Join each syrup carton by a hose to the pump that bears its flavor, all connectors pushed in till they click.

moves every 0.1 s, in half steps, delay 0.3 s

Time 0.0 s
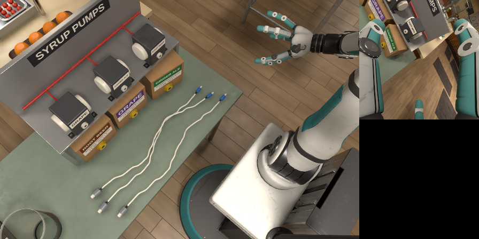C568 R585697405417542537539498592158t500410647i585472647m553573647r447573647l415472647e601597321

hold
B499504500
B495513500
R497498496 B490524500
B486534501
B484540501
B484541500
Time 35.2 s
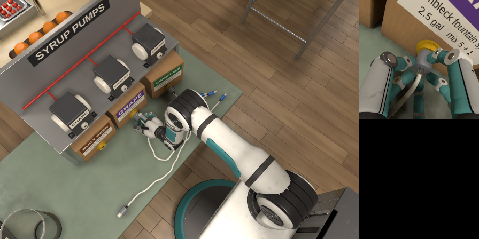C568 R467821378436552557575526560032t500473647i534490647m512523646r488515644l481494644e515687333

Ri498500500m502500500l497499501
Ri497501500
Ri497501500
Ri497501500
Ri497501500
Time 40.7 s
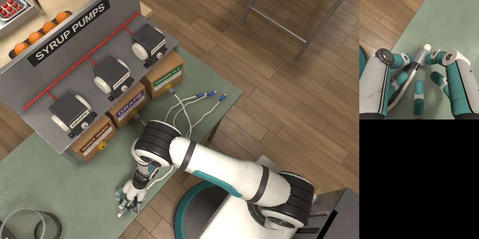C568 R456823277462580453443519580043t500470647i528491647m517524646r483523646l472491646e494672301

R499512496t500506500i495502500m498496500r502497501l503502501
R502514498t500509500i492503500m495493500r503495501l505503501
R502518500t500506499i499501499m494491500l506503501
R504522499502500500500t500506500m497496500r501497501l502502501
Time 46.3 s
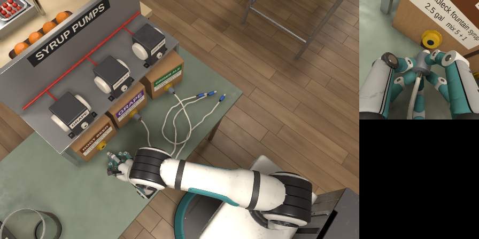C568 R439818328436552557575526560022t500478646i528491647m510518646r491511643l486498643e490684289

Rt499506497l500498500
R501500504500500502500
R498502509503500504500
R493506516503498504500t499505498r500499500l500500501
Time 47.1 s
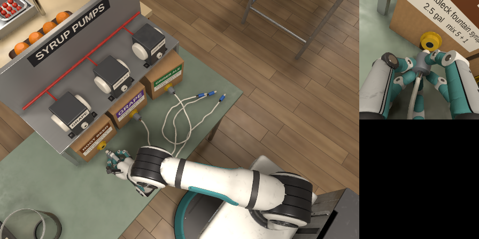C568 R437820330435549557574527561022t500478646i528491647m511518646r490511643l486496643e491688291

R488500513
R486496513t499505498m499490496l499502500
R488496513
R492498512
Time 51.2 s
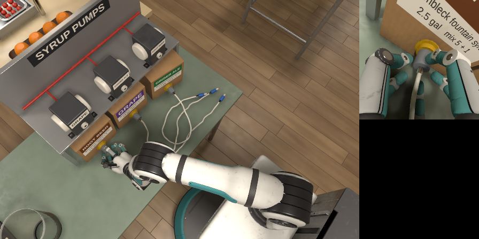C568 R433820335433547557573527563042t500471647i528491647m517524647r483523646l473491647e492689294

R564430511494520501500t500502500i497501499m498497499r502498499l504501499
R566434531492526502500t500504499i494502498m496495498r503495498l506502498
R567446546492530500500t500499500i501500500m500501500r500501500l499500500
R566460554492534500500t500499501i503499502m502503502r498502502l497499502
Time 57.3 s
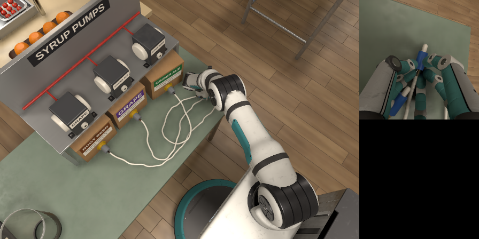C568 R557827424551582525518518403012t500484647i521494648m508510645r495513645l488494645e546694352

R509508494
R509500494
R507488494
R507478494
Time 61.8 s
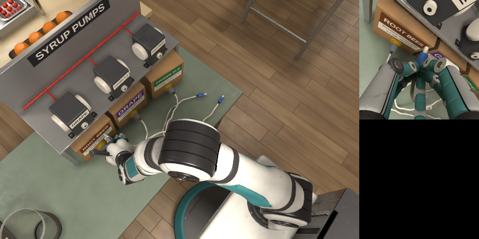C568 R443761329458570557583505555008t500488645i512496645m506508644r494513645l488495645e511624284

R483496516
R493496507
hold
hold
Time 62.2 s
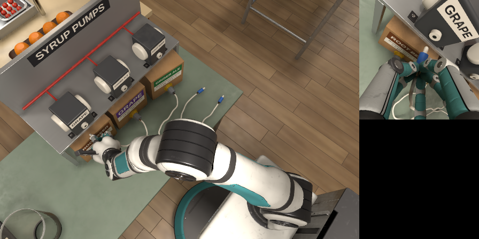C568 R434760332455571555580504560008t500488645i512496645m506508644r494513645l488495645e510626286

hold
hold
R505498503
hold
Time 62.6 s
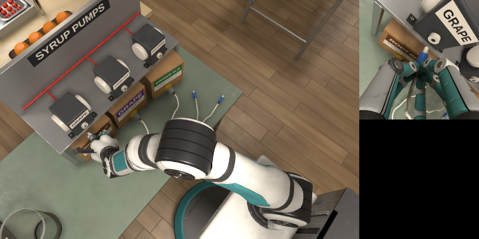C568 R433760332455571554580504560008t500488645i512496645m506508644r494513645l488495645e510626286

hold
hold
R501502506498504500500
R496506511498508500500
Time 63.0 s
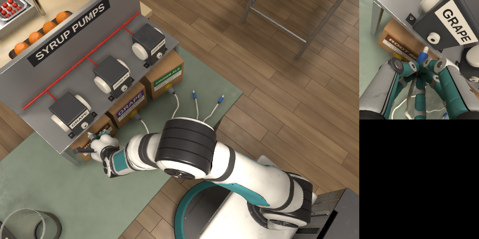C568 R433760333455571554580504560008t500488645i512496645m506508644r494513645l488495645e510626286

R493508516500510500500
R491508516500510498500
R491508514500510498500
R495506513498510500500
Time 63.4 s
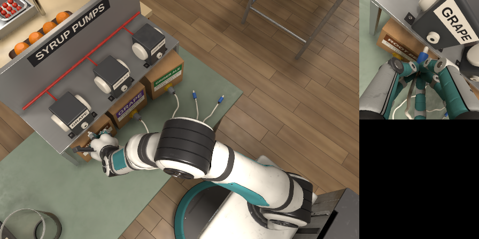C568 R432761334457571556582505557008t500488645i512496645m506508644r494513645l488495645e508628287

R493502514
R489498515500502500500
R488498513
R488498511
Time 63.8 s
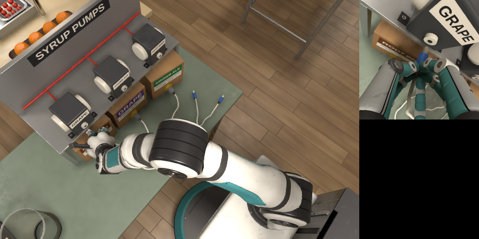C568 R430763337462572558586505551008t500488645i512496645m506508644r494513645l488495645e506631288

R492498510
R495496507
R497496505
hold
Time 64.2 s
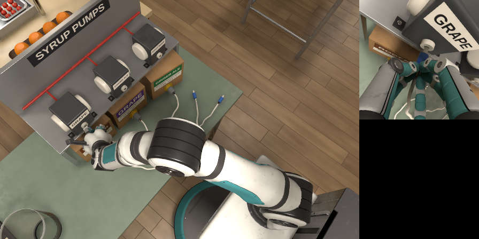C568 R427763340462572558586504551008t500488645i512496645m506508644r494513645l488495645e505633289

hold
hold
R494496509
R487494515
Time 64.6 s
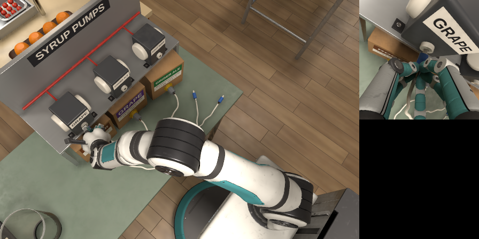C568 R426763340462572558586504551008t500488645i512496644m506508644r494513646l487495645e505633289

R485492515
R488492513
R486492513
R485494515
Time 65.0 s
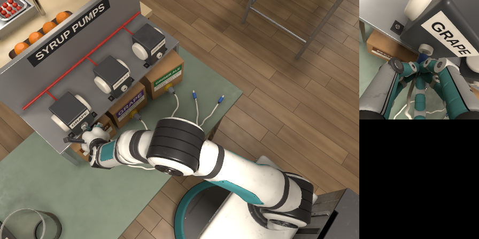C568 R425763342462572558586504551008t500489645i511496644m505508644r493513646l487495646e505634290

R487494515r504492496
R487494515
hold
hold
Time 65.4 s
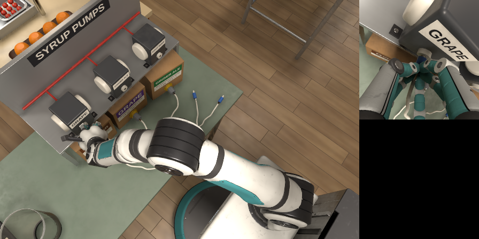C568 R423762343463573558586504551008t500490645i511496644m505508644r492514646l485496646e505634290

hold
R501500504t500501499r504492496
R510504498t500497501i501500500m502501501r502496498l504500498
R513504495t500490501i508497501m506508502r497502499l497498499
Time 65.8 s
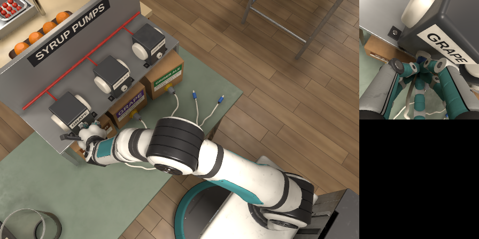C568 R423762343463573558586504551008t500490644i511496644m505508644r491514646l484497646e505635291

R513500495t500487502i512496502m509512503r492507501l491497501
R513498493t500488501i511497502m508511502r491508501l489498501
R513498491r492507502l490498502
R509498494r497503501l496499501
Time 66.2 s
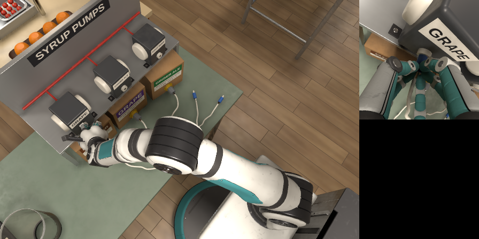C568 R424763343462572558586504551019t500481646i517494645m510513645r491515645l483493645e505634290

R507498496
Rl501500500
hold
hold
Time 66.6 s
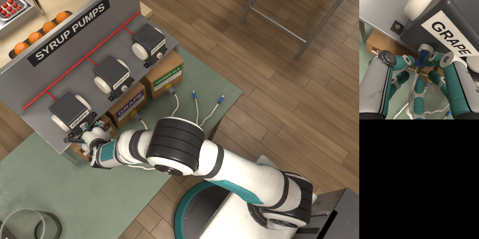C568 R426763341462572558586504551036t500474646i524492647m515520646r484521647l475492647e505633289

R509484494
R516470487
R525454481
R533446483500502500500
R553438497498506500500
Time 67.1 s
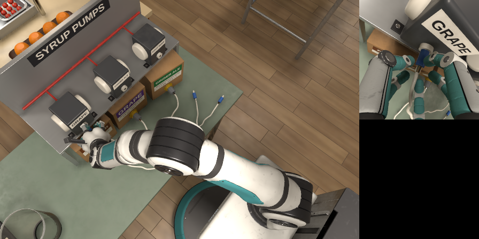C568 R426761340462572558586504551036t500474646i524492647m515520646r484521647l476492647e507630288

R572442514496508501500
R585464534494510501500
R590490549494512501500
R589514553494514501500
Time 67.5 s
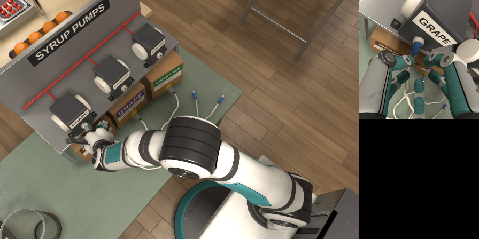C568 R435749338463572558587505549036t500474646i524492647m515520646r485521647l476492647e517619287

R584528552496514503500
R584536550496512503500
R584540550496512501500
R584542550496512501500
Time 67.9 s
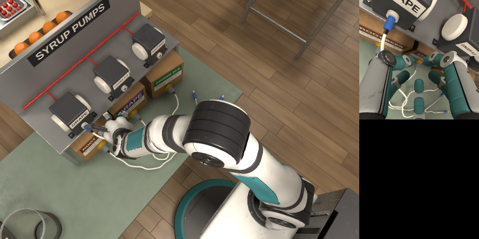C568 R454749348467574558591508540036t500474646i524492647m515520646r485521647l476492647e523615293

R584544550496512501500
R581544549494512501500
R581544549494512501500
R581544549496512503500
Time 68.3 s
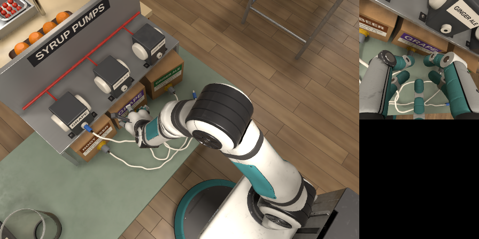C568 R471758359471576559594511532036t500474646i524492647m515520646r485521647l476492647e525618302

R581546549496512503500
R581546549496512501500
R581546549496512501500
R580544549496512503500
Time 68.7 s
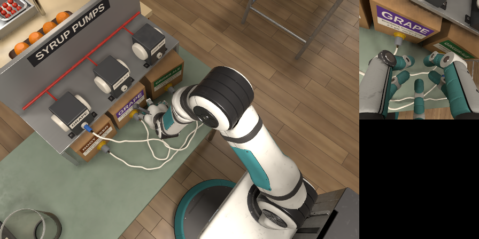C568 R488768369475578558596513523036t500474646i524492647m515520646r485521647l476492647e527623315

R580544549495512503500
R579546547494512501500
R581548547496512501500
R579548547496512501500
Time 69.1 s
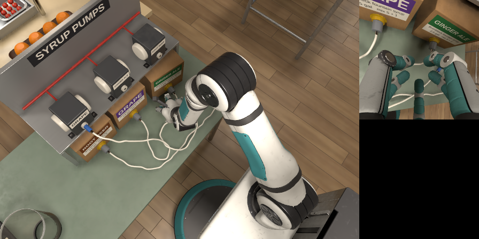C568 R505778380479579557598515514036t500474646i524492647m515520646r485521647l476492647e534630328

R579548547496512501500
R575550548496512501500
R571554547496510501500
R556556542496508503500
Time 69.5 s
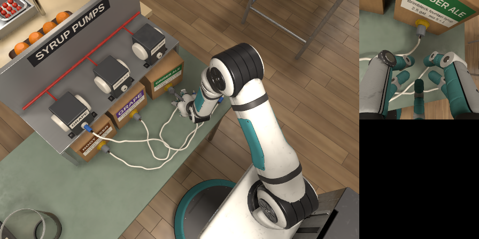C568 R522789390484581556599516505036t500474646i524492647m515520646r485521647l476492647e543639340

R538556537498506502500
R521550530500504500500
R509542523
R501532516
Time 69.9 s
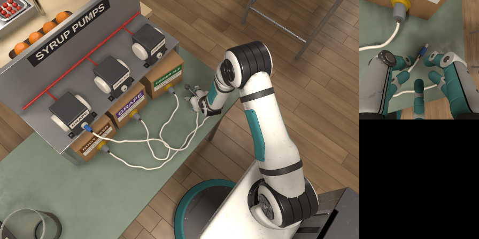C568 R536801400486583554598518498036t500474646i524492647m515520646r485521647l476492647e551651349

R498520511
R499508504
hold
hold
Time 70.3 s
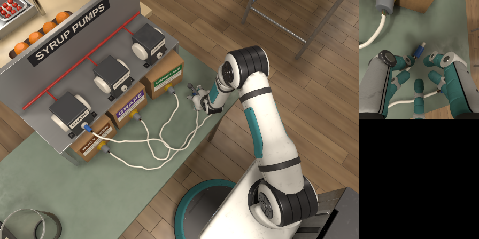C568 R537811405487583555598518496036t500474646i524492647m515520646r484521647l476492647e552659352

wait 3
R499498496
hold
R499498496
hold
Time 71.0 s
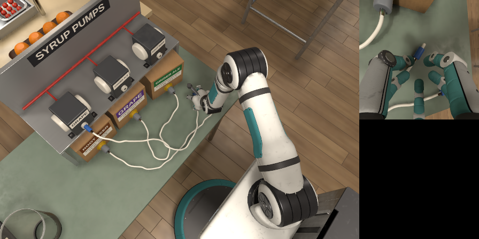C568 R537811406487583555598518497036t500474646i524492647m515520646r485521647l476492647e551660352

hold
R499514506500502500500
R497530517500504500500
R495546526500506500500
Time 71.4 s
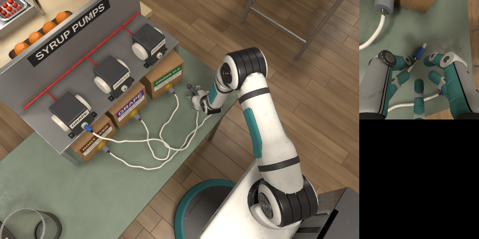C568 R537811405487583555598518497036t500474646i524492647m515520646r485521647l476492647e551659352

R494554530498506500500
R495550527
R497538525500502500500
R497526517
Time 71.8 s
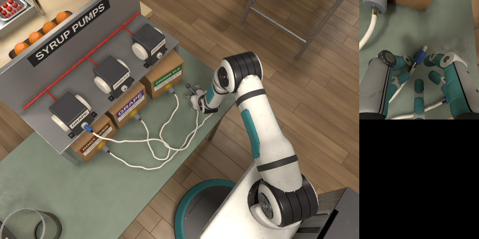C568 R536821411489583554598518493036t500474646i524492647m515520646r485521647l476492647e550670353

R498516511t500501501i498500500m499499501r502498500l502501500
R498516502t500504500i495501500m497497500r501497501l503502501
R500516502t500508500i492502500m495494500r502495502l504503502
R500516500t500510500i490503500m494492500r501494503l505504503
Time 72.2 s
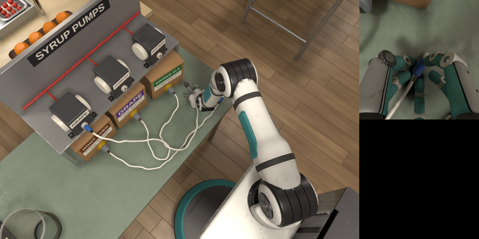C568 R535826415490583554598517492032t500474646i524492647m515520646r489518645l480492645e550676354

R502516500t500505500i499500500m497496500r495503503l495500503
R502518500t500505500m497495500l494500501
Rt500503499i491503496m498496498r499496499l502503499
Rt500506497i486505494m495493495r502492498l506505498
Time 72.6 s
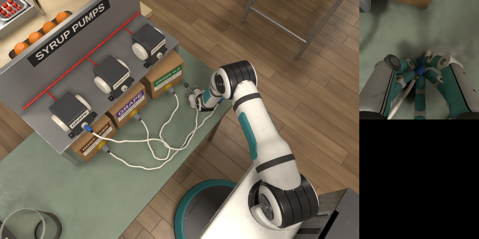C568 R535827415490583555598518492016t500483647i522493649m510514647r494513646l488493646e550678354

R502516500i486505495
Rt500504497
R502516500498500498500m496496497
R502508500
R502500502
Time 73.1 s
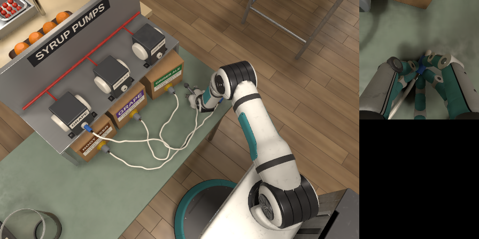C568 R535827415490582556598518492011t500486646i522492648m508510645r495512645l488493645e550678354

R502488502
R500478500
R500480500
R502490498t500501500
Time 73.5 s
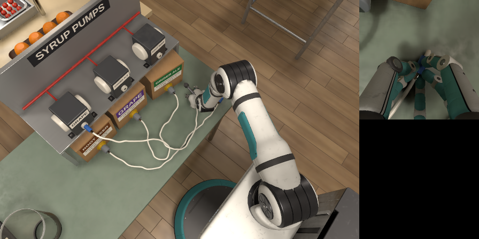C568 R535826415490583555598517492009t500487644i515495646m507509644r494512646l488494646e550677354

hold
hold
R502482498l505504497
R502464498
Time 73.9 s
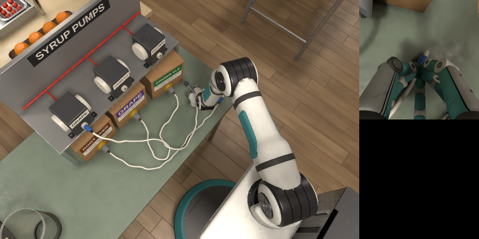C568 R535824415490583555598517492007t500488644i511496644m506509644r495511645l489494646e550674354

R500444498
R494432493500498500500
R480420482502492502500
R465416466502486502500
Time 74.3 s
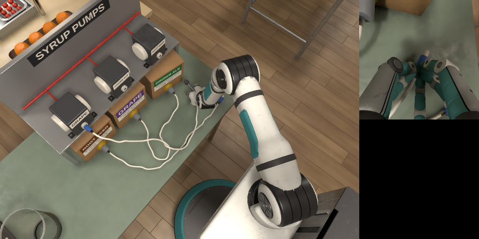C568 R535818415490583555598517492007t500488644i511496644m506509644r495511645l489494646e550668353

R448422454505482503500
R436434446505478503500
R433442442505476503500
R433442442505476503500
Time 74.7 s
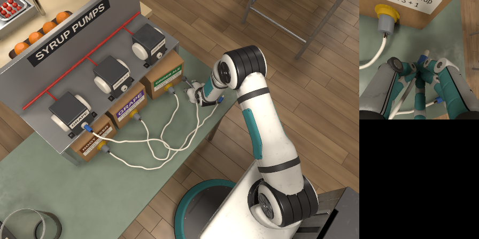C568 R527801409484582555598519501007t500488644i511496644m506509644r495511645l489494645e548651348

R433442442505476505500
R433442442505474505500
R433442442505474503500
R433440442505476503500
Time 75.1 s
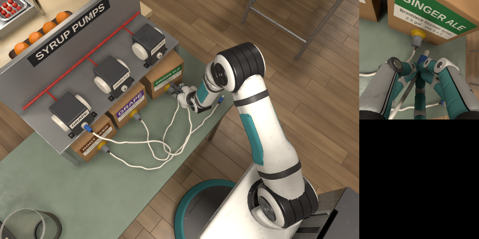C568 R512788397472579555596520519007t500488644i511496644m506509644r495511645l489494645e541640339

R433440442505476505500
R433442442505476505500
R433442444505474505500
R432442447505476503500
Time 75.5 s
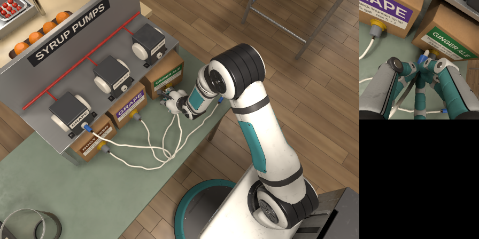C568 R497775384461576552590521537007t500488645i511496644m506509644r495511645l489494645e537629329

R433450461505478503500
R434460479505482503500
R443474502503490504500t500502499
R454486516500494502500
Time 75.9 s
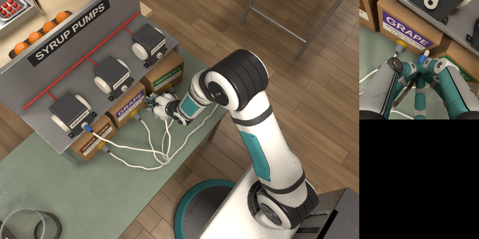C568 R482764373451573547582521553007t500488645i511496644m506509644r495511645l489494645e534621319

R469494519
R483496516
R494496509
hold
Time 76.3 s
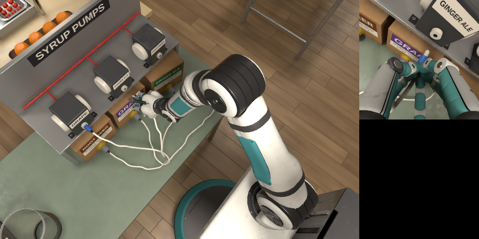C568 R471760375447572545579521558007t500488644i511496644m506509644r495511645l489494645e532621317

hold
hold
hold
hold
R504500501
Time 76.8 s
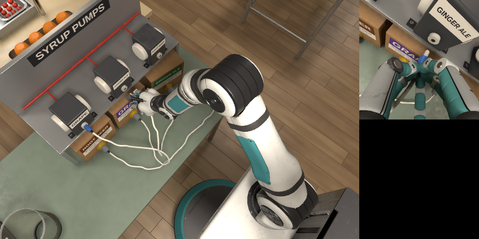C568 R470760376447572545579522558007t500488644i511496644m506509644r495511645l489494645e532622317

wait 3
R499500504
R494504511
R491508516500498500500
R489508517
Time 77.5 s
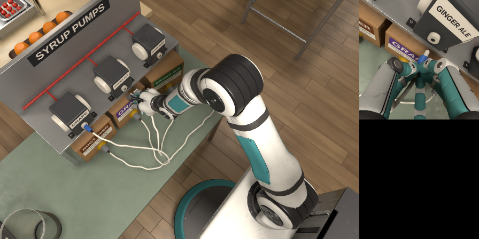C568 R470760377447572545579522558007t500488644i511496644m506509644r495511645l489494645e532622318

R491506516500498500500
R491504514500498500500
R490502512
R488498513
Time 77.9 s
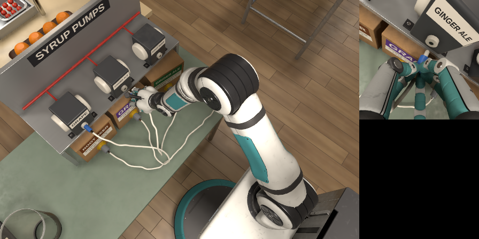C568 R467762381447572544578521559007t500488644i511496644m506509644r495511645l489494645e531625320

R488498511
R488498511
R489498508
R493498506
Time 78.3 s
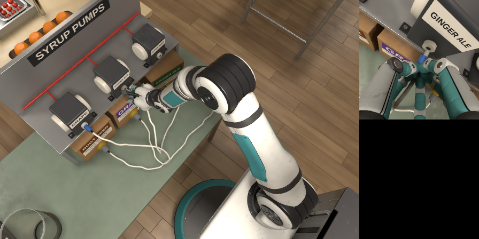C568 R464763383447572544578521559007t500488644i511496644m506509644r495511645l489494645e530627321

R495496505
hold
Rm499497499
hold
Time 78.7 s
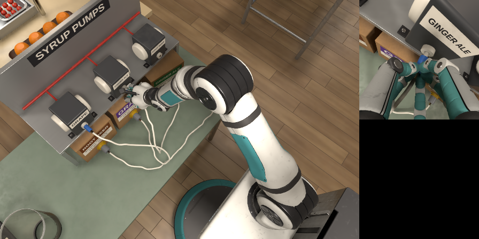C568 R462763384447573544578521559007t500489644i511496644m506509644r495511646l489494646e529628321

R499496504
R495494507
R490492510
R488494511
R488492513
